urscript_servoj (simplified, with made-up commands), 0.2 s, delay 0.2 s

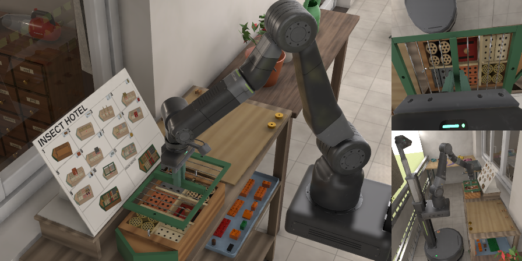R joints -38 33 92 0 55 41, 460 231 984, 0 -1 -100, 4 100 -1, 13. Torso joints 492. Base. Camera -94 1282 1995, 35 -74 -58, -90 -43 0
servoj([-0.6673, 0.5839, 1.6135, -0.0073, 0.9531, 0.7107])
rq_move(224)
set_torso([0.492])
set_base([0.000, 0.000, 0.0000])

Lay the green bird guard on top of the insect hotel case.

servoj([-0.7203, 0.6327, 1.5699, 0.0006, 0.9378, 0.7499])
rq_move(254)
set_base([0.000, 0.000, 0.0001])
